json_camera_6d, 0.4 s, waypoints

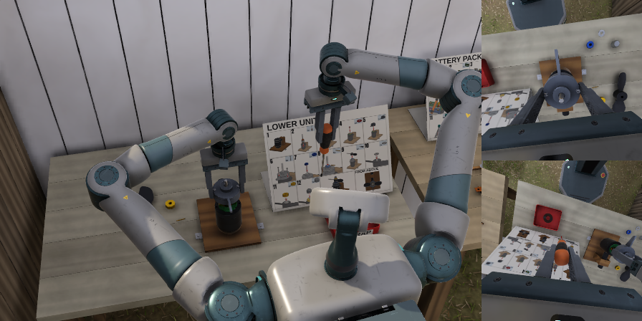R 241 -69 1609, 2 71 70, -95 23 -21, 29. L -43 90 1694, 3 71 70, -98 17 -12, 82. Camera 2287, -3 -71 -70
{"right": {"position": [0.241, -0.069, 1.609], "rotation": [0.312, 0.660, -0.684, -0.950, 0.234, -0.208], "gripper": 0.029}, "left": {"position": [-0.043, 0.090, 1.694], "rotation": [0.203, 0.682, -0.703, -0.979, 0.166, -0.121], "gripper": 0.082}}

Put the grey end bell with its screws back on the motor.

{"right": {"position": [0.241, -0.069, 1.608], "rotation": [0.312, 0.660, -0.683, -0.950, 0.234, -0.208], "gripper": 0.000}, "left": {"position": [-0.042, 0.115, 1.719], "rotation": [0.202, 0.683, -0.702, -0.979, 0.166, -0.120], "gripper": 0.072}}
